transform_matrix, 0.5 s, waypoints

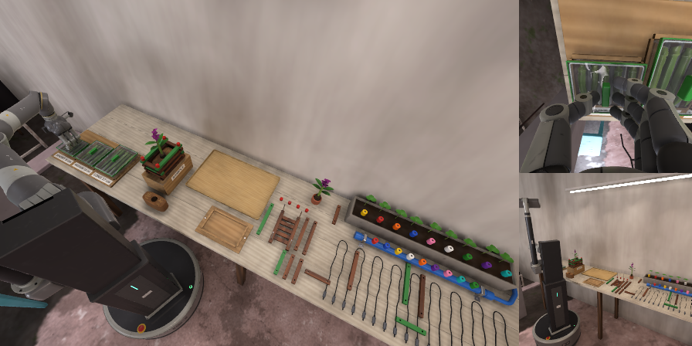R 764 -90 73, -3 5 -100, -93 -37 1, 21, tips 0 -22 176, 30 20 177, 0 22 179, -30 20 178. Base. Camera -623 -224 1139, 40 -43 -81, -67 -74 6
matrix: 0.364 -0.931 -0.033 0.764 -0.929 -0.366 0.052 -0.090 -0.061 0.011 -0.998 0.073; gripper: 0.021; thumb: 0.000 -0.022 0.176; index: 0.030 0.020 0.177; middle: 0.000 0.022 0.179; ring: -0.030 0.020 0.178
base: 0.000 0.000 0.000

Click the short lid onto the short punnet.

matrix: 0.364 -0.931 -0.033 0.765 -0.929 -0.365 0.052 -0.090 -0.061 0.011 -0.998 0.091; gripper: 0.029; thumb: 0.000 -0.028 0.176; index: 0.030 0.026 0.178; middle: 0.000 0.026 0.178; ring: -0.030 0.026 0.178
